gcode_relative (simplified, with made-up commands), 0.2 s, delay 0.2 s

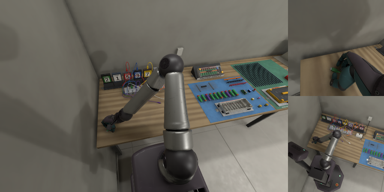R 357 317 0, -25 23 -94, 68 74 0, 13, tips 18 27 107, 17 67 108, 6 43 74, -10 40 66, -21 39 59. Base. Camera 16 140 759, 60 -12 -79, -19 -98 0

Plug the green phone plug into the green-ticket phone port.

G91 G1 X-0.1 Y-0.3 Z-0.5 A0.0 B0.0 C0.0 S10.7
M100 (thumb) -0.4 2.3 -0.5
M100 (index) 0.5 -2.7 -0.4
